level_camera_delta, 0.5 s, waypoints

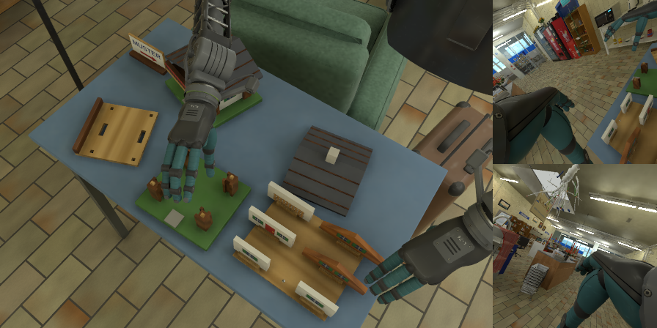R -81 653 338, -2 76 -65, -29 -63 -72, 96, tips 15 -12 123, 21 106 124, 4 106 125, -13 107 122. L 249 652 192, -8 100 2, 88 6 48, 96, tips 15 12 123, 21 -106 124, 4 -106 125, -13 -107 122. Base. Camera 960, 0 87 50, 100 -1 0

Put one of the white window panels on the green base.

R574533461527503439500t500500500i500500500m500500500r500500500 L500500500 B500500500
